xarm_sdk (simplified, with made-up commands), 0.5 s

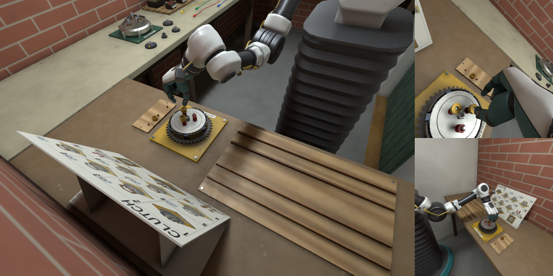R 522 -399 116, 0 0 -100, 10 -100 0, 13, tips 15 27 124, 15 66 125, 7 44 74, -10 40 66, -21 39 60. Base. Camera 917 -17 558, -53 -38 -76, -52 85 -6
arm.set_servo_cartesian([521.8, -398.9, 115.5, 180.0, 0.0, 5.6])
arm.set_gripper_position(112)
arm.move_thumb(14.6, 27.1, 124.0)
arm.move_index(14.9, 66.0, 125.1)
arm.move_middle(6.7, 43.6, 73.8)
arm.move_ring(-10.0, 40.5, 66.2)
arm.move_little(-21.1, 38.8, 59.7)
base.move(0.0, 0.0, 0.0)

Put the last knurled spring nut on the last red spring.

arm.set_servo_cartesian([538.0, -466.8, 112.8, 179.7, -0.3, 26.5])
arm.set_gripper_position(106)
arm.move_thumb(14.4, 26.9, 124.0)
arm.move_index(14.8, 65.7, 125.1)
arm.move_middle(6.4, 43.2, 73.6)
arm.move_ring(-10.1, 40.6, 66.1)
arm.move_little(-21.6, 39.0, 59.1)
